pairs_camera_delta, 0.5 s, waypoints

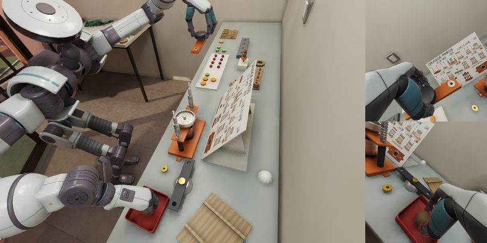R -133 306 629, 11 66 74, 99 1 -16, 22, tips 22 29 153, 23 86 155, 9 56 78. L 83 -410 805, 12 66 74, -93 -18 31, 47, tips 22 -23 153, 34 -91 155, 9 -90 154. Base. Camera 697, -11 -66 -74

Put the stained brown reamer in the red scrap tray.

R: position x=+1 y=+5 z=+6 rotation rx=+0.0 ry=+0.2 rz=+0.4 grip=-16 thumb thumb_x=+1 thumb_y=+18 thumb_z=-4 index index_x=+2 index_y=-18 index_z=-4 middle middle_x=+0 middle_y=-1 middle_z=+1 | L: position x=-1 y=-1 z=-1 grip=-15 thumb thumb_x=+2 thumb_y=-29 thumb_z=-7 index index_x=-1 index_y=+15 index_z=-3 middle middle_x=+0 middle_y=+12 middle_z=-3 | base forward=+0 left=+0 turn_left=+0.1
